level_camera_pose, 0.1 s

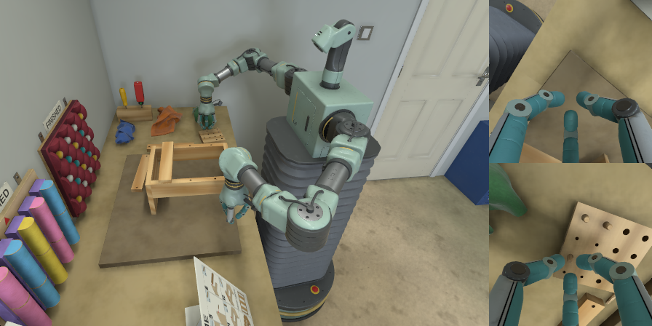R -158 834 1346, 0 100 0, 16 0 -99, 18, tips 0 -17 147, 14 8 147, -15 8 147. L 6 735 627, 0 100 0, -21 0 -98, 18, tips 0 17 147, 14 -9 147, -15 -8 147. Base. Camera 900, 4 63 78, 100 -6 0
R461709586500600500516500401018t500500500i500500500m500500500 L501684407500600500479500402018t500500500i500500500m500500500 B500500500

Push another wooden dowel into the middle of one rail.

R461713587500600500516500401018 L502684407500600500479500402018
